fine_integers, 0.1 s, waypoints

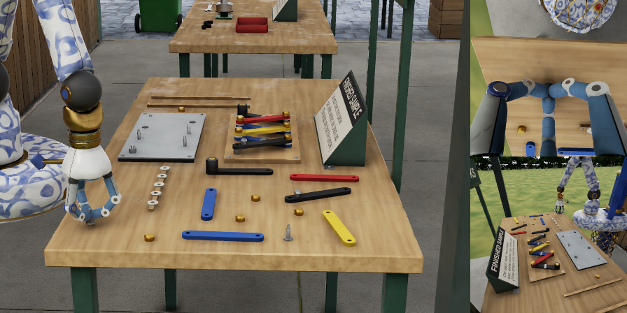R 352 -109 878, 0 -1 -100, 21 98 0, 3, tips 0 -9 132, 8 5 132, -9 5 131. Base. Camera 1043 -1329 1491, -29 90 -34, 95 31 0
35239,-10932,87758,3254,31232,-79,292,0,-924,13150,800,468,13164,-854,493,13135,0,0,0

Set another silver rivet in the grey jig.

34619,-9030,89758,3154,31294,-71,57,0,-283,12685,-170,-84,12418,53,-38,12443,0,0,0
